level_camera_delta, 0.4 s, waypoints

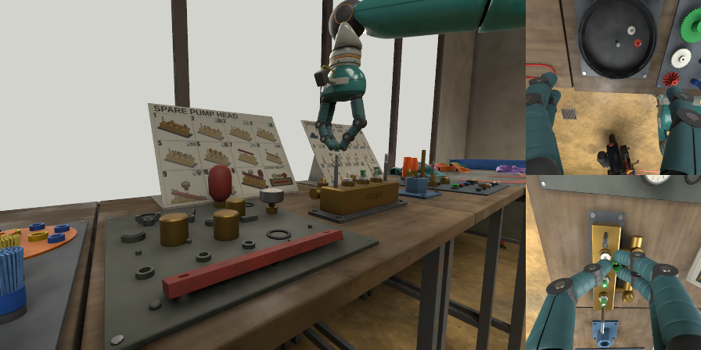R 159 -20 478, -3 100 3, -66 -5 75, 3, tips 0 -11 146, 12 9 147, -12 11 147. L -577 -66 -107, 0 100 0, 82 0 57, 126, tips 0 75 145, 12 -74 147, -12 -74 147. Base. Head -34 6. Camera 126, 0 10 99, 100 0 0

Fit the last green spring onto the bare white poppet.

R526534501500514499497t500502499i500498499m500498499 L500500500500500500500 B500500500
